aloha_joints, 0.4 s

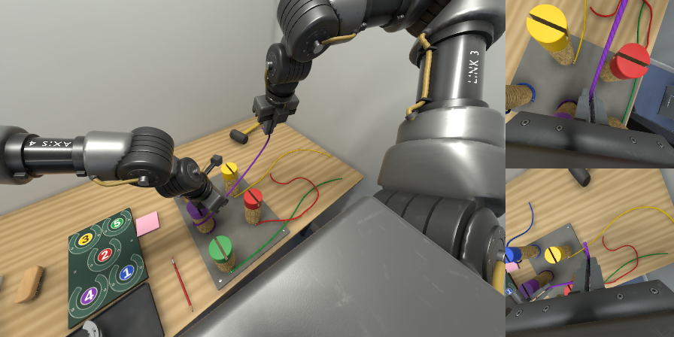R joints 139 46 -121 129 -74 13 -2, 464 -326 1114, 28 -5 -96, -17 -99 0, 5. L joints 104 -3 -107 111 -49 -7 -55, 406 -117 960, 8 -40 -91, -98 -21 0, 5. Torso joints 733. Base. Camera 116 -43 1427, 56 -36 -74, -54 -84 0
[1.817, -0.054, -1.860, 1.929, -0.856, -0.115, -0.959, 0.05, 2.429, 0.809, -2.113, 2.251, -1.293, 0.227, -0.043, 0.04, 0.733, 0.000, 0.000, 0.000]

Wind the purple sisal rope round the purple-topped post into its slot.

[1.847, -0.075, -1.837, 2.007, -0.930, -0.190, -0.678, 0.05, 2.370, 0.759, -2.101, 2.169, -1.261, 0.182, -0.121, 0.00, 0.733, 0.000, 0.000, 0.000]
